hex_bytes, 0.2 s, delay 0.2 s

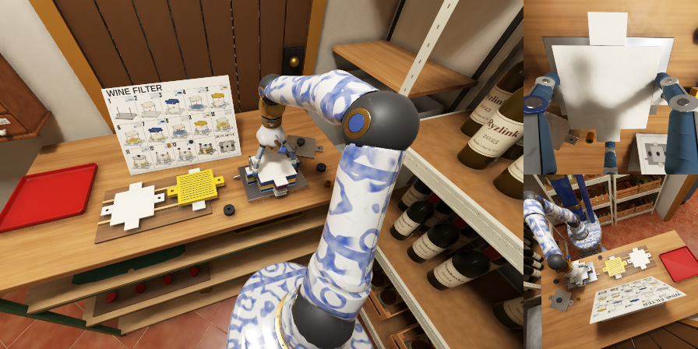R 29 513 527, 0 100 -4, -98 1 21, 142, tips 0 -83 145, 68 36 147, -69 39 147. Base. Camera 593, 0 74 67, 100 0 0

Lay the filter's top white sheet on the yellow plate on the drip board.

80D7FF68A800800800184800800800800800800800800800800800800
